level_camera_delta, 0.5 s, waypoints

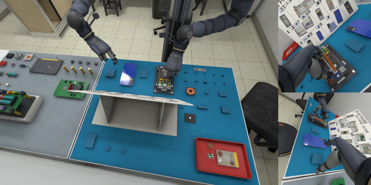R -203 536 525, 1 100 0, 84 -1 -54, 94, tips 15 -8 124, 24 101 126, 6 102 125, -10 40 66, -21 39 60. L 124 610 462, -8 100 3, 38 1 93, 25, tips 16 -19 106, 16 -75 108, 6 -44 74, -10 -41 66, -21 -39 59. Base. Camera 649, -5 87 49, 100 5 0

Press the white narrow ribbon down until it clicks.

R500501500500500500501t500499500i500500500m500501499r500500500l500500500 L501498500500473498500t500500500i500500500m500500500r500500500l500500500 B500500500
